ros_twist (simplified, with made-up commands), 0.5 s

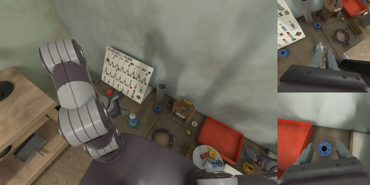R 421 -577 58, 67 11 -73, 18 -98 1, 70. L 269 229 252, 37 -45 -81, -77 -64 1, 18. Base. Head 24 56. Camera 6 27 924, 51 23 -83, 41 -91 0

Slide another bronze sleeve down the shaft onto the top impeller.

right_twist: {linear: {x: -0.001, y: 0.002, z: -0.016}, angular: {x: 0.00, y: 0.00, z: 0.00}}
right_gripper: {position: 0.070}
left_twist: {linear: {x: 0.025, y: -0.015, z: -0.003}, angular: {x: 0.00, y: 0.00, z: 0.00}}
left_gripper: {position: 0.014}
cmd_vel: {linear: {x: 0.000, y: 0.000}, angular: {z: 0.000}}
head: {pan: 0.00, tilt: 0.00}
